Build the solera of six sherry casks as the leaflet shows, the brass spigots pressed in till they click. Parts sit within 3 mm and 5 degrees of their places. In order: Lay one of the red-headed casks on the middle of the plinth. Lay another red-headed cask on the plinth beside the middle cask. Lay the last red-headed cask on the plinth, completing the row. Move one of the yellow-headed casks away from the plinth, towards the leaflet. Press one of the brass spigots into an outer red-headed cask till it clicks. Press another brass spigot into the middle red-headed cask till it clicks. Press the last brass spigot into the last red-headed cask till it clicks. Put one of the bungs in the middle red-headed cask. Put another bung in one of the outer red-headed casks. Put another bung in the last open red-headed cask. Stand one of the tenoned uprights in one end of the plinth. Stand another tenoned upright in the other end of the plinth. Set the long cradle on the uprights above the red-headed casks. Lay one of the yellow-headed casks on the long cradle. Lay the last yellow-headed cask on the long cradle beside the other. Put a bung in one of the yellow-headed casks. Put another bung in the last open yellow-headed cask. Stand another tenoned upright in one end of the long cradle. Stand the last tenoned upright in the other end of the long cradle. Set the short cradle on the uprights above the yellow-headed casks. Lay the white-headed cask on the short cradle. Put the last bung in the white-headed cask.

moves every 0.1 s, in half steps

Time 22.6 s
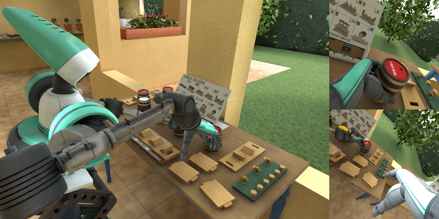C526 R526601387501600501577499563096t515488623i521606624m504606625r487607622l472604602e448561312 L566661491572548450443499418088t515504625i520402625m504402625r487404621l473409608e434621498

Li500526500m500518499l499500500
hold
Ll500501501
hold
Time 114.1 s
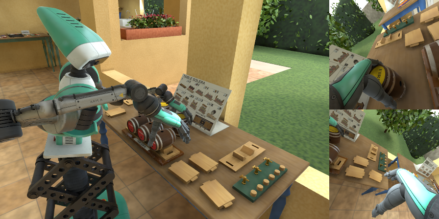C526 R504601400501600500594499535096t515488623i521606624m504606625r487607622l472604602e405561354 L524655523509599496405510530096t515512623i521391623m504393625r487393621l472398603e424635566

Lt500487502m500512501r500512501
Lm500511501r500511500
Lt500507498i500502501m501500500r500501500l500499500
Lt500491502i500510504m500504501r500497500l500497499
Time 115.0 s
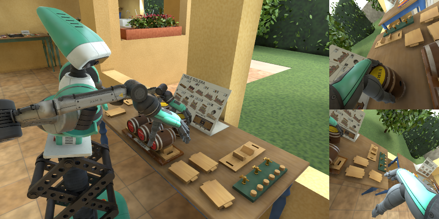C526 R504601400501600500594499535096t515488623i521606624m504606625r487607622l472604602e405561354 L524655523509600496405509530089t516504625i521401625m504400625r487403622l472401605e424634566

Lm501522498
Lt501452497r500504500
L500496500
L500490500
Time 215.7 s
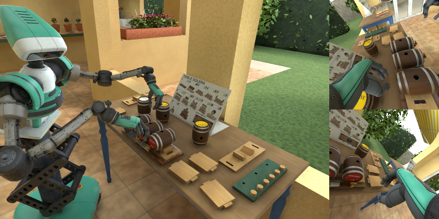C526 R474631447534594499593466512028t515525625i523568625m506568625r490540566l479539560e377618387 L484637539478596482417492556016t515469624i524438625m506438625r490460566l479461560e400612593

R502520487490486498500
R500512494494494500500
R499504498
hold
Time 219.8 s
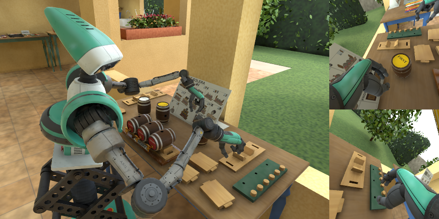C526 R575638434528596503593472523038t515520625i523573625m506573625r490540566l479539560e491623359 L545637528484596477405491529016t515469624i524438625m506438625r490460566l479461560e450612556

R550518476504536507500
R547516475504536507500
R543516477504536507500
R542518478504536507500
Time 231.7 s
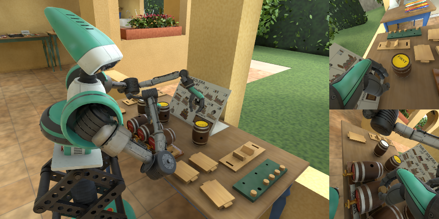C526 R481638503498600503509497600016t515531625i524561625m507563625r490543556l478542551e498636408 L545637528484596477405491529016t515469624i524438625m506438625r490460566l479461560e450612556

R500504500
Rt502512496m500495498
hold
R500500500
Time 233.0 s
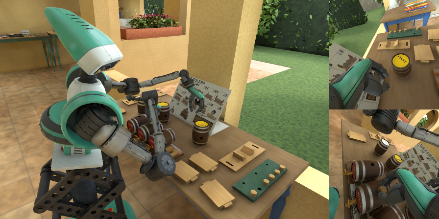C526 R482641503498600503509497600017t516531624i523562625m507564625r490543557l478541551e497637407 L545637528484596477405491529016t515469624i524438625m506438625r490460566l479461560e450612556

Rt500502500i500499500m500499500
Rt500499500i500501500m500501500
Rt500499500
Rt500498500i500502500m500502500
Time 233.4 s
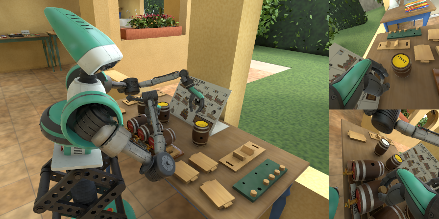C526 R482641503498600503509497600020t516529625i523563625m507565625r490543557l478541551e497637407 L545637528484596477405491529016t515469624i524438625m506438625r490460566l479461560e450612556

Rt500498500i500503500m500503500
Rt500494500i500506500m500506500r500499501l500499501
Rt500493500i500507500m500507500r500498503l501499504
Rr500499503l501499503
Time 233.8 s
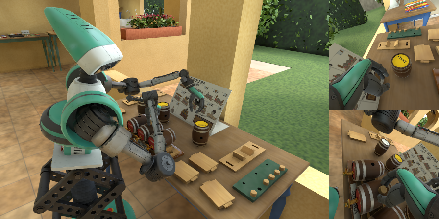C526 R481641503498600503509497600032t515523625i523570625m507571625r490541559l478540554e497637407 L545637528484596477405491529016t515469624i524438625m506438625r490460566l479461560e450612556

Rm500502500r500499507l501498503
Rl501499504
Rr500499505
Rr500500502
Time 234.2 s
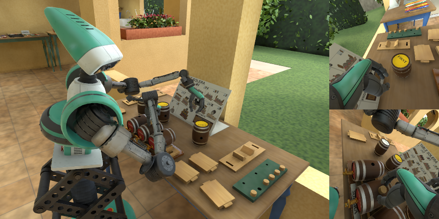C526 R482641503498600503509497600035t515522625i524571626m507572625r490541565l479539558e497637407 L545637528484596477405491529016t515469624i524438625m506438625r490460566l479461560e450612556

Rr500499501l500500502
R500498500r500500501
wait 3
R500498500
R500496500
R500492500
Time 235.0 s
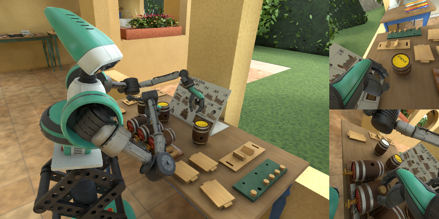C526 R482640503498600503509497600035t515522625i524571626m507572625r490540566l479539559e497637407 L545637528484596477405491529016t515469624i524438625m506438625r490460566l479461560e450612556

R500484500
R499478498
R499472498
R500468500
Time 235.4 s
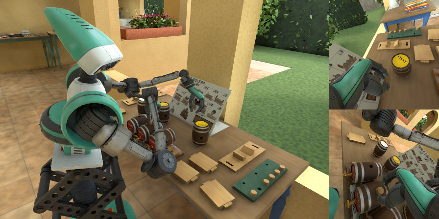C526 R481636503498600503509497600035t515522625i524571626m507572625r490540566l479539559e498635408 L545637528484596477405491529016t515469624i524438625m506438625r490460566l479461560e450612556

R500472500
R500480500
R500488500
hold
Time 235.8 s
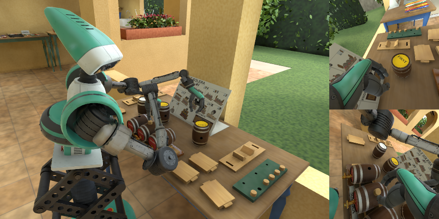C526 R482632503498600503509497600035t515522625i524571626m507572625r490540566l479539559e499634411 L545637528484596477405491529016t515469624i524438625m506438625r490460566l479461560e450612556

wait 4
R499500498
hold
hold
hold
R512496492498504501500t500499500i500502500m499501500
R527492482498506504500
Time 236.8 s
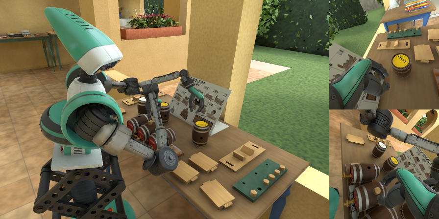C526 R483632502498600502511498599036t515521625i524572626m506573625r490540566l479539559e499633410 L545637528484596477405492529016t515469624i524438625m506438625r490460566l479461560e450612556

R548488464497510505500m500501500
R567488449497512505500
R581492434498514504500
R585496428497516503500
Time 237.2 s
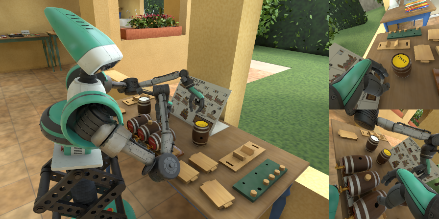C526 R497630491494600501520500598038t515521625i524573626m507573625r490540566l479539559e501633401 L545637528484596477405492529016t515469624i524438625m506438625r490460566l479461560e450612556

R587500426495516504500
R587504429496516501500
R587508429496518501500
R585508428497518503500
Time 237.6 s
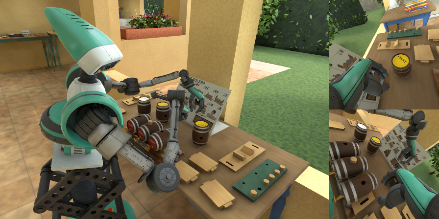C526 R515631476493600500532503595038t515521625i524573626m507573625r490540566l479539559e500631386 L545637528484596477405492529016t515469624i524438625m506438625r490460566l479461560e450612556

R586510425497516503500
R587514426497516500500
R585514428499518498500
R585516428499518498500
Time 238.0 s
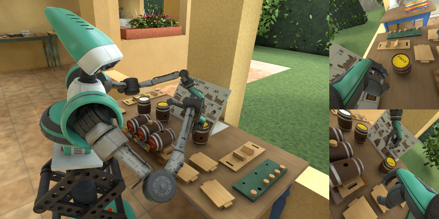C526 R533634460492600500543504590038t515521625i524573626m507573625r490540566l479539559e497629374 L545637528484596477405492529016t515469624i524438625m506438625r490460566l479461560e450612556

R585516428499518498500
R585518428499518498500
R584520429499518498500
R583522427499518498500
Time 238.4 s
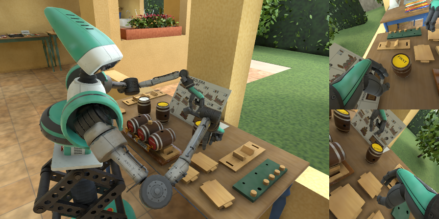C526 R551638445492600500554504584038t515521625i524573626m507573625r490540566l479539559e495626367 L545637528484596477405492529016t515469624i524438625m506438625r490460566l479461560e450612556

R583522427500518497500
R584524429499518496500
R584526429499518496500
R582528430499520496500
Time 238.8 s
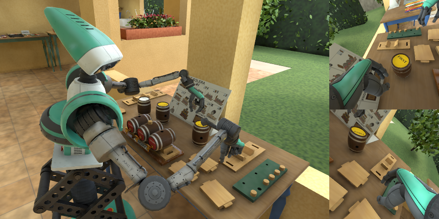C526 R569643430494600501565503576038t515521625i524573626m507573625r490540566l479539559e494624364 L545637528484596477405492529016t515469624i524438625m506438625r490460566l479461560e450612556

R581532429499520493500
R580534430499518493500
R578538434499518493500
R574542439499518493500
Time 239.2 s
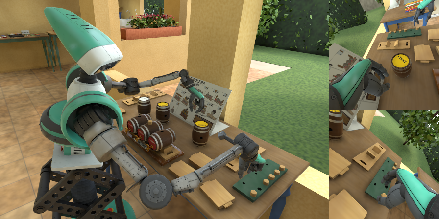C526 R585651415497600502574501567038t515521625i524573626m507573625r490540566l479539559e495624365 L545637528484596477405492529016t515469624i524438625m506438625r490460566l479461560e450612556

R558550451498514494500
R541550465498510494500
R521544482
R509534495
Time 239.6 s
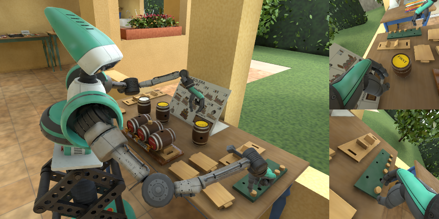C526 R593660409500600501578499562038t515521625i524573626m507573625r490540566l479539559e496625367 L545637528484596477405491529016t515469624i524438625m506438625r490460566l479461560e450612556

R503520500
R500508500
hold
hold
hold
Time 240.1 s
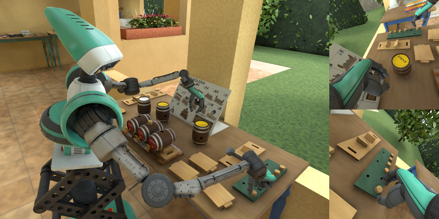C526 R593662409500600501578499562038t515521625i524573626m507573625r490540566l479539559e496625368 L545637528484596477405491529016t515469624i524438625m506438625r490460566l479461560e450612556

hold
R501502504
R505506506
R505514506
R505522506
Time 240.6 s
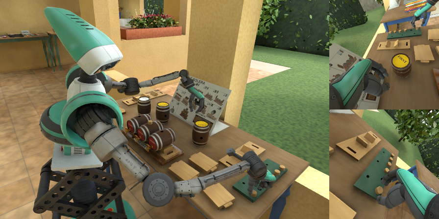C526 R594664410500600501578499562038t515521625i524573626m507573625r490540566l479539559e497626369 L545637528484596477405491529016t515469624i524438625m506438625r490460566l479461560e450612556

R503522503
R501518502
R500512500
R500508500
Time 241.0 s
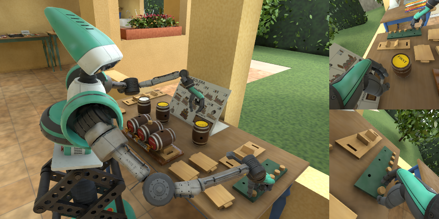C526 R595668410500600501578499562038t515521625i524573626m507573625r490540566l479539559e497627370 L545637528484596477405491529016t515469624i524438625m506438625r490460566l479461560e450612556

hold
hold
Rt500504500i500497500m500497500
Rt500506500i500495500m500495500
Ri500495500
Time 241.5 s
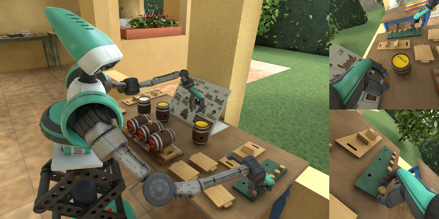C526 R595668410500600501578499562032t515524625i524571626m507571625r490540566l479539559e497627370 L545637528484596477405491529016t515469624i524438625m506438625r490460566l479461560e450612556

Rt500505500i500494500m500495500
Rt500505500i500494500m500495500
Rt500505500i500494500m500495500
Rt500505500i500494500m500495500
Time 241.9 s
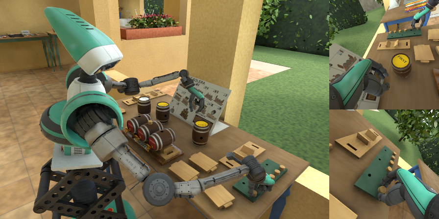C526 R595668410500600501578499562020t515529625i524564626m507565625r490540566l479539559e497627370 L545637528484596477405491529016t515469624i524438625m506438625r490460566l479461560e450612556

R498500501t500499500i500494500m500495500
Rt500502499i500498499m500499499
Rt500507498i500498499m500498499r500500499
Rt501514496i499498498m499498498r500500497l501500498
